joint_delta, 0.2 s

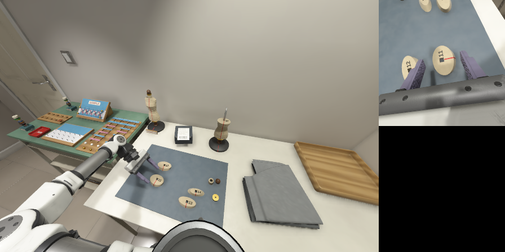R joints -95 89 105 94 50 90 111, 549 249 66, -18 -68 -71, -97 25 0, 70. Torso joints 656. Base. Head 9 40. Camera 254 13 657, 75 12 -65, 15 -99 0

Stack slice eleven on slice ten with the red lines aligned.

R497486514514516481496500 B500500500
